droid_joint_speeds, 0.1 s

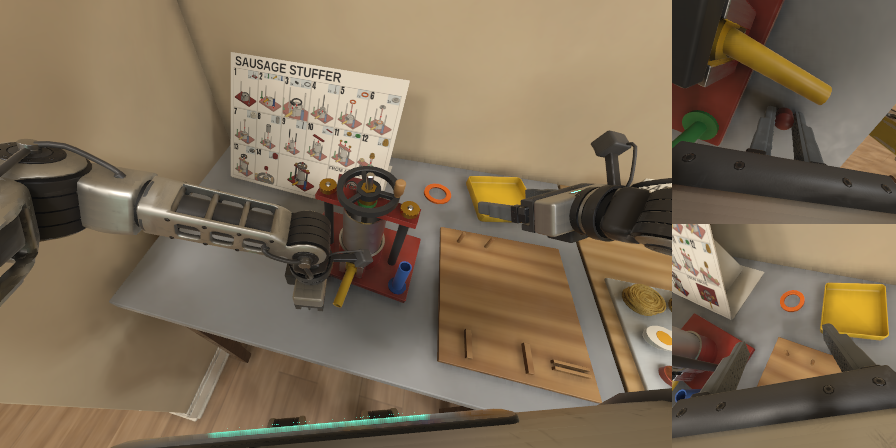R joints 65 97 -92 133 31 -29 55, 402 -331 176, 73 18 -66, 24 -97 0, 90. L joints 73 16 -111 105 -114 70 -4, 319 20 14, 0 0 -100, -99 16 0, 21. Torso joints 466. Base. Head -4 54. Camera 113 -5 530, 59 -4 -81, -7 -100 0

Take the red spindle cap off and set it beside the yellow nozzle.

[0.00, 0.00, 0.00, 0.00, -0.01, 0.00, 0.01, 0.18, -0.01, 0.00, 0.00, 0.00, 0.00, 0.00, 0.00, 0.60, 0.001, 0.000, 0.000, 0.00, 0.00, 0.00]
